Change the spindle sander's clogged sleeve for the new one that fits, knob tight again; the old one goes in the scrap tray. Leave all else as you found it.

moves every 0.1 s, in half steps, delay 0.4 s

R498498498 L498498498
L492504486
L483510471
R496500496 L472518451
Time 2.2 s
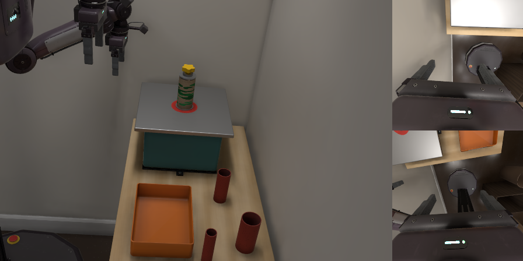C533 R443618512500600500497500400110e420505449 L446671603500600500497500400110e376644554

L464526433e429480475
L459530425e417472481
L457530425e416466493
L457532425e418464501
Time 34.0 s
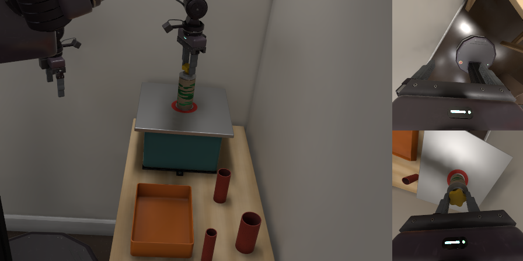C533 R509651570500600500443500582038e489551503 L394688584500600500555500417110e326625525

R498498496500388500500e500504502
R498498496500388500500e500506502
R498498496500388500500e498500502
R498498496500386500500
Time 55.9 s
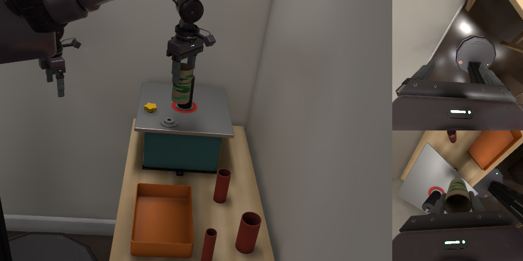C533 R503647530500600500435500424053e499546461 L394688584500600500555500417110e326625525

R489568420500510500500e491568426
R489568418498508500500e483560429 Le500504502
R489568420498508500500e480550433
R487568420500510500500e474538437
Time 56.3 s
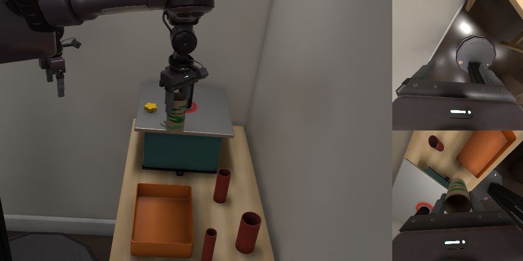C533 R501660515500600500431500428053e501555450 L394688584500600500555500416110e326625525

R487568424500510498500e472538443
R490568442500506498500e481532463
R495568464500504500500
R498556486
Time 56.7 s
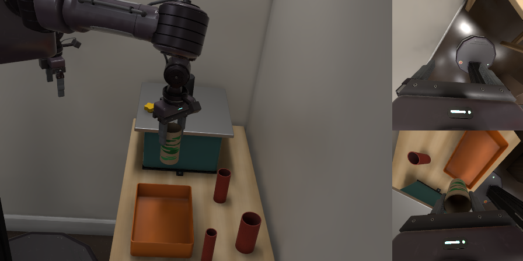C533 R499678495500600500425500434053e496571430 L394688584500600500555500417110e326625525

R498542500
R498522502
hold
hold
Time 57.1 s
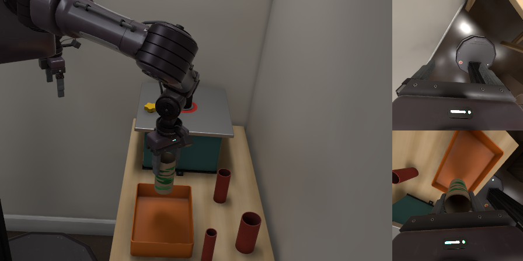C533 R497691484500600500422500437053e493576426 L394688584500600500555500417110e326625525

hold
hold
R498498504
R496498504
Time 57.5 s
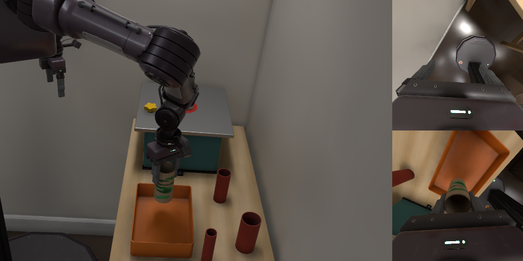C533 R497698484500600500422500437053e494578428 L394688584500600500555500417110e326625525

R496496502
hold
R498498500
hold
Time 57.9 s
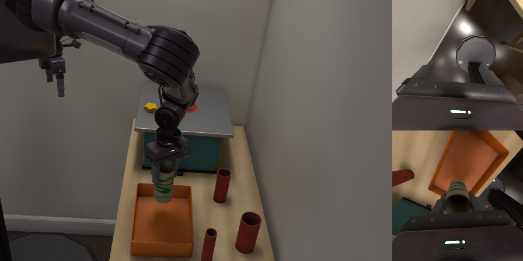C533 R497697484500600500422500437053e494578428 L394688584500600500555500417110e326625525

R498512500
R498534500
R496548502
R498554502
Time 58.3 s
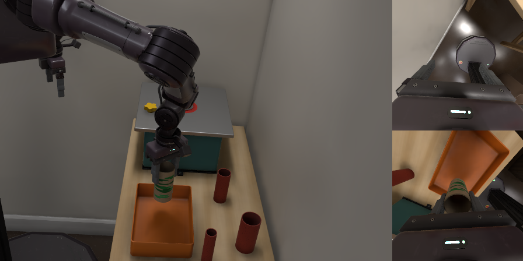C533 R497697484500600500422500437053e494578428 L394688584500600500555500416110e326625525

R498548500
R498534500
R498524500
R496522500
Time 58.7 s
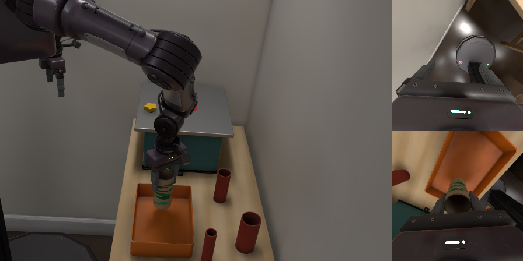C533 R497705484500600500422500437053e495581432 L394688584500600500555500417110e326625525

R496516500500500500518
R498508500
hold
hold
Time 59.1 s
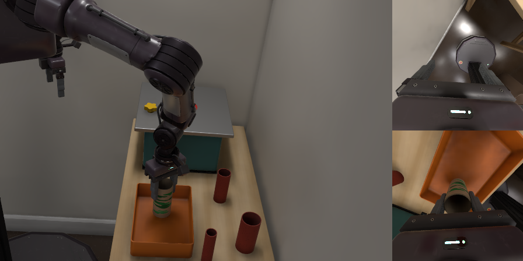C533 R497714484500600500422500437053e496587436 L394688584500600500555500416110e326625525

hold
hold
hold
hold
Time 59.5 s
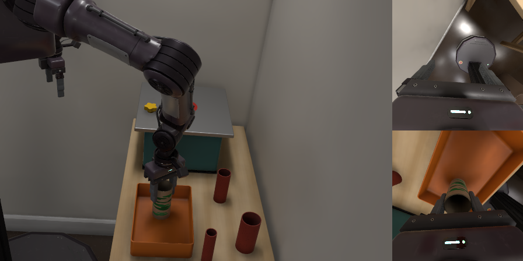C533 R497715484500600500422500437053e496587437 L393688584500600500555500417110e326625525

hold
hold
hold
R498474500
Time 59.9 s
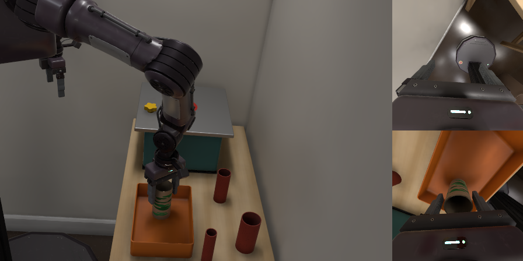C533 R497715484500600500422500437071e496588437 L394688584500600500555500416110e326625525

R498450500
R502436498
R508436496
R524454491500508498500
R541476483500516500503
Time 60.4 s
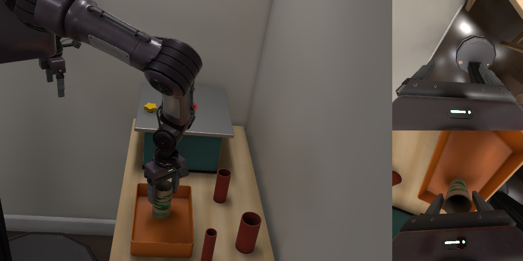C533 R497713484500600500422500437071e496586436 L394688584500600500555500417110e326625525

R565488472500522500500
R583492463500528500504e498488492
R591494461500532500500
R595492461500532500506
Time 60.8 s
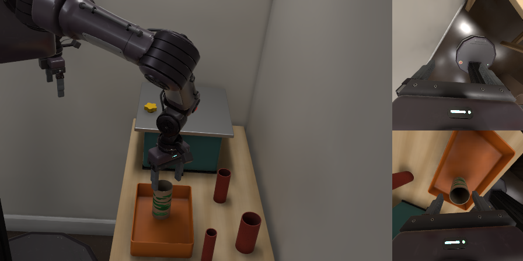C533 R501701482500600500420500440071e494580428 L393688584500600500555500417110e326625525

R593492459500530500500
R593494459500530498500
R593494459500532498500
R593492461500532500503
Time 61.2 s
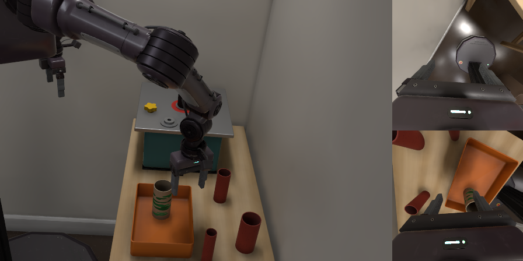C533 R517699475500600500410500456075e493578427 L394688584500600500555500417110e326625525

R589492463500528500500
R581494465498526498500
R561494472498520498500
R539494483500514498500
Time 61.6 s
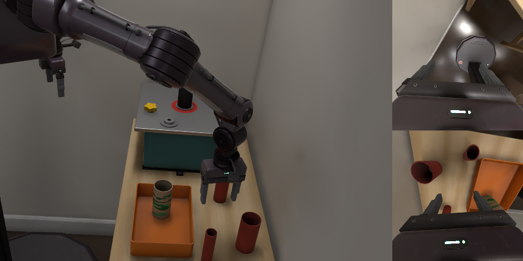C533 R538698466500600501402500479077e495579430 L394688584500600500555500416110e326625525

R518496491
hold
hold
hold
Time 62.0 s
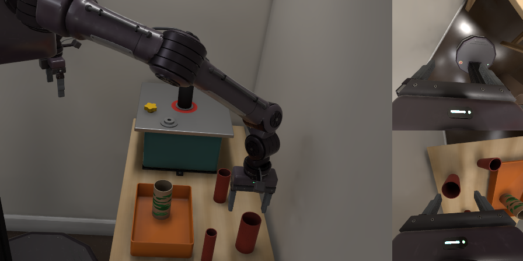C533 R556697458500600500400500499080e498583439 L394688584500600500555500417110e326625525

R500514506
R502532510500500500496
R500544506
R500546504500500500491
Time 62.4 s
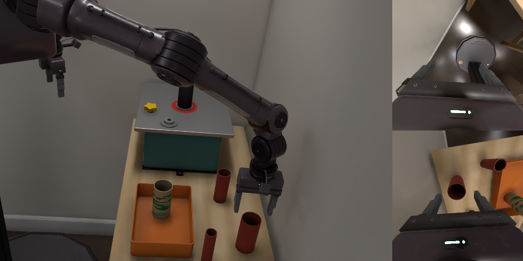C533 R558697457500600500400500501080e498584440 L394688584500600500555500417110e326625525

R498548500
R496546500500500498497
R496538498
R498528500
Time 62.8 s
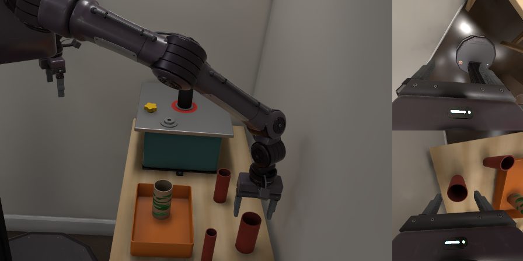C533 R559704458500600500400500501080e499589446 L394688584500600500555500417110e326625525

R498514500
hold
hold
hold
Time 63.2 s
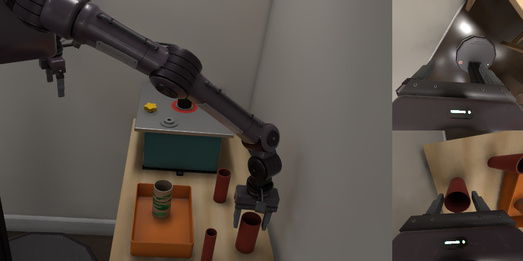C533 R559714458500600501400500501068e497598453 L394688584500600500555500416110e326625525

hold
R496496500
R494494500
hold
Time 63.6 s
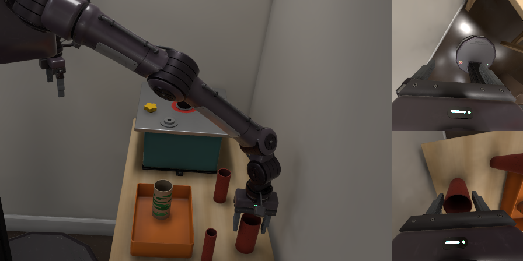C533 R559716458500600500400500501068e496601456 L394688584500600500555500417110e326625525

hold
hold
R498498500500500500483
hold
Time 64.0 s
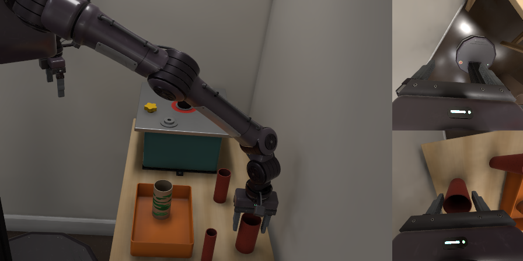C533 R559716458500600501400500501068e497600455 L394688584500600500555500416110e326625525

hold
hold
hold
hold
R496496500500500500496
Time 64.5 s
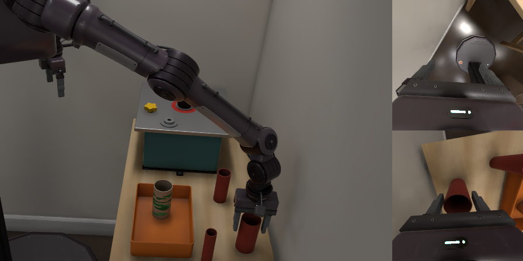C533 R559716458500600500400500502062e497600455 L394688584500600500555500417110e326625525

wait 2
R494474502
R492450508
R487430522
R475424541
R468426559
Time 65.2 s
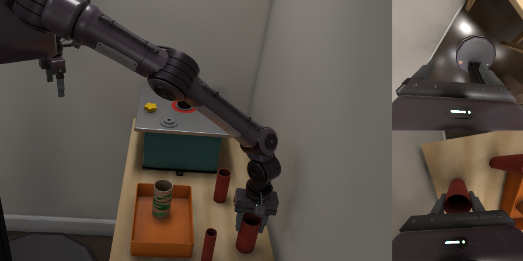C533 R559716458500600500400500501054e497600455 L394688584500600500555500417110e326625525

R463432571
R463436577
R463438575
R461438575e508470510
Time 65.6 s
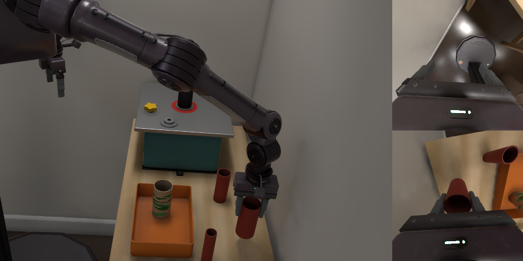C533 R556701465501600501400501502054e499584442 L394688584500600500555500416110e326625525

R463438575
R463438575
R461438575
R463438575
